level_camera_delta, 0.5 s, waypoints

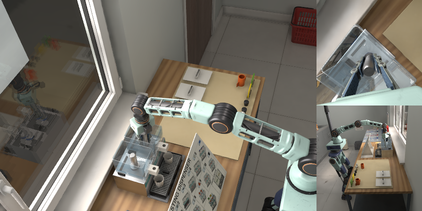R -186 1420 1031, -6 99 8, 80 0 59, 31. Base. Camera 1583, -6 75 66, 100 8 0

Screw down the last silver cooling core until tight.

R500498499500465500506 B500500500
